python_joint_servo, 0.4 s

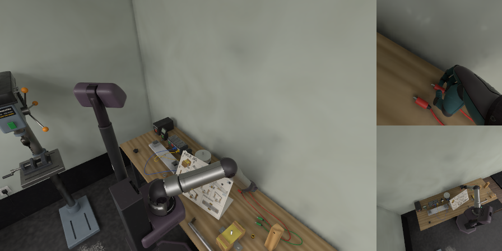R joints 26 77 13 71 -100 -12 78, 679 -109 10, 0 18 -98, 100 2 1, 0, tips 17 35 105, 19 57 108, 6 44 63, -10 41 57, -21 40 51. Torso joints 805. Base. Camera -186 -572 1229, 50 65 -57, 78 -62 -3
arm.servo_j([0.461, 1.342, 0.235, 1.244, -1.738, -0.202, 1.366])
arm.gripper.move(0.000)
arm.move_thumb(0.017, 0.035, 0.105)
arm.move_index(0.019, 0.057, 0.108)
arm.move_middle(0.006, 0.044, 0.063)
arm.move_ring(-0.010, 0.041, 0.057)
arm.move_little(-0.021, 0.040, 0.051)
torso.move(0.805)
base.move(0.000, 0.000, 0.000)

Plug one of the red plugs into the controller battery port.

arm.servo_j([0.605, 1.165, 0.359, 1.411, -1.627, -0.287, 1.328])
arm.move_thumb(0.020, 0.055, 0.092)
arm.move_index(0.023, 0.036, 0.093)
arm.move_middle(0.006, 0.045, 0.063)
arm.move_ring(-0.010, 0.042, 0.056)
